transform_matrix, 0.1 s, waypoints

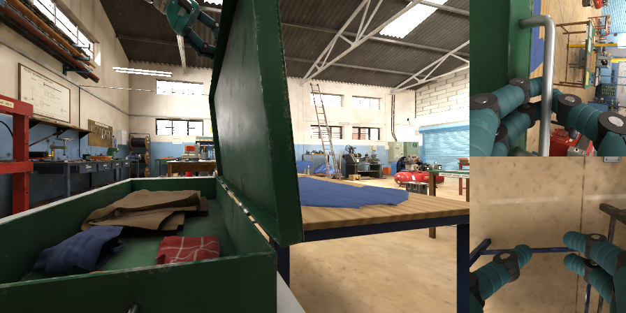R 242 -481 39, 1 0 -100, 0 100 0, 29, tips 0 -23 145, 12 22 147, -12 23 146. L 652 -78 506, 31 -84 -44, 1 -46 89, 0, tips 0 4 143, 12 -5 145, -12 0 145. Base. Head -12 0. Camera 181 -19 204, 98 -21 0, -21 -98 0
right matrix: -1.000 -0.005 0.010 0.242 -0.005 1.000 0.000 -0.481 -0.010 0.000 -1.000 0.039; gripper: 0.029; thumb: 0.000 -0.023 0.145; index: 0.012 0.022 0.147; middle: -0.012 0.023 0.146
left matrix: 0.951 0.005 0.310 0.652 0.277 -0.463 -0.842 -0.078 0.139 0.886 -0.442 0.506; gripper: 0.000; thumb: 0.000 0.004 0.143; index: 0.012 -0.005 0.145; middle: -0.012 0.000 0.145
base: 0.000 0.000 0.000
head: -0.211 0.000

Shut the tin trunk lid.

right matrix: -1.000 -0.005 0.010 0.243 -0.005 1.000 -0.001 -0.480 -0.010 -0.001 -1.000 0.040; thumb: 0.000 -0.023 0.146; index: 0.012 0.023 0.147; middle: -0.012 0.022 0.146
left matrix: 0.949 0.012 0.314 0.653 0.276 -0.509 -0.815 -0.059 0.150 0.861 -0.487 0.504; thumb: 0.000 -0.009 0.136; index: 0.012 0.004 0.140; middle: -0.012 0.012 0.139
head: -0.207 0.007
